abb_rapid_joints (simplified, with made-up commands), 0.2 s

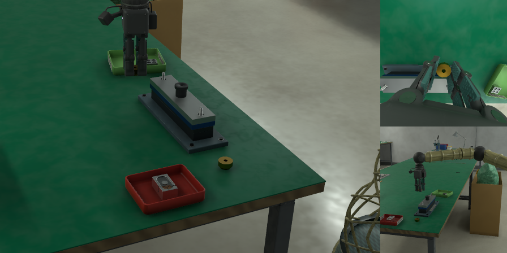R joints 104 25 77 75 104 87 -129, 891 -75 124, 0 0 -100, -5 -100 0, 29. Torso joints 461. Base. Camera 1085 1313 716, -21 -86 -47, -98 21 4
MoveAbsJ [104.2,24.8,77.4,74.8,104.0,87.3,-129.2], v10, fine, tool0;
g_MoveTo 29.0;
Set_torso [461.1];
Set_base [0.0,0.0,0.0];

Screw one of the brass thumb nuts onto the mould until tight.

MoveAbsJ [105.0,29.6,79.1,82.8,103.3,88.5,-138.1], v300, fine, tool0;
g_MoveTo 0.0;
Set_base [0.1,0.0,0.0];
